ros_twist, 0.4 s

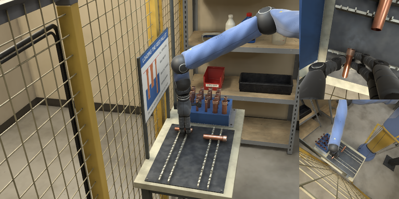R 871 -284 30, 0 -8 -100, -45 89 -7, 15, tips 0 -20 176, 15 21 178, -15 14 178. Base. Camera 140 1022 976, 52 -72 -46, -83 -55 -7

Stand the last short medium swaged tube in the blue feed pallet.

twist: {linear: {x: -0.001, y: -0.001, z: 0.074}, angular: {x: 0.00, y: 0.00, z: -0.02}}
gripper: {position: 0.000}
thumb: {thumb_x: 0.000, thumb_y: 0.000, thumb_z: 0.000}
index: {index_x: 0.000, index_y: -0.003, index_z: -0.001}
middle: {middle_x: 0.000, middle_y: -0.005, middle_z: -0.001}
cmd_vel: {linear: {x: 0.000, y: 0.000}, angular: {z: 0.000}}
